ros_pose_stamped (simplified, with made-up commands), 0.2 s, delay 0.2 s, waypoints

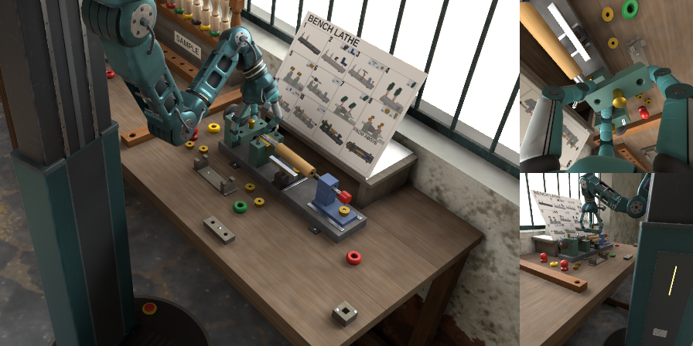R 160 388 169, 0 -1 -100, -98 -21 0, 67, tips 0 -27 152, 62 36 154, -23 13 152. Base. Camera 812 -753 1093, -37 68 -64, 84 53 7
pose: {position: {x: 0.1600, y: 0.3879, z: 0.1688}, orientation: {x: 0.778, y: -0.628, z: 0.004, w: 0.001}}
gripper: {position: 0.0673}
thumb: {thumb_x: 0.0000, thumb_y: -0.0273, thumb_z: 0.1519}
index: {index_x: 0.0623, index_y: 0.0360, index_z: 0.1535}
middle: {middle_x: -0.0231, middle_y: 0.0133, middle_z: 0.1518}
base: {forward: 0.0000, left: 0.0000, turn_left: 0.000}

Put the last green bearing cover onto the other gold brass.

pose: {position: {x: 0.1708, y: 0.4548, z: 0.1663}, orientation: {x: 0.781, y: -0.624, z: 0.004, w: 0.001}}
gripper: {position: 0.0529}
thumb: {thumb_x: 0.0000, thumb_y: -0.0091, thumb_z: 0.1446}
index: {index_x: 0.0394, index_y: 0.0220, index_z: 0.1555}
middle: {middle_x: -0.0041, middle_y: -0.0027, middle_z: 0.1408}
base: {forward: -0.0001, left: 0.0000, turn_left: 0.000}
